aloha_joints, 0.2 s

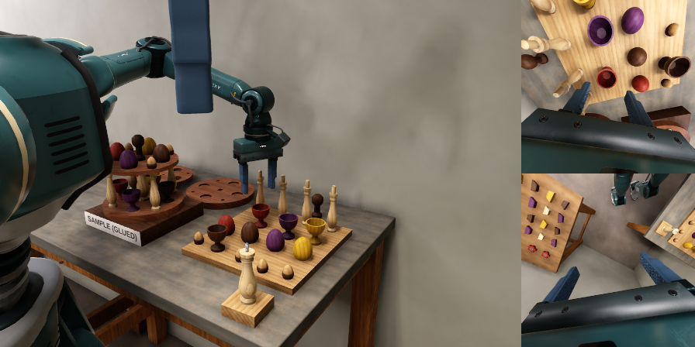R joints 6 134 27 111 -37 98 -146, 298 -291 456, 0 0 -100, 0 100 0, 110. L joints 109 67 -124 106 -87 73 -34, 424 355 124, 0 0 -100, -94 -34 0, 62. Torso joints 462. Base. Camera 303 -603 492, 12 94 -33, 99 -13 -1
[1.909, 1.170, -2.164, 1.851, -1.518, 1.270, -0.590, 0.57, 0.096, 2.331, 0.474, 1.944, -0.648, 1.705, -2.543, 1.00, 0.462, 0.000, 0.000, 0.000]

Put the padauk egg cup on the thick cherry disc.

[1.837, 1.166, -2.158, 1.828, -1.555, 1.216, -0.599, 0.57, 0.096, 2.332, 0.474, 1.944, -0.648, 1.706, -2.543, 1.00, 0.461, 0.000, 0.000, 0.000]
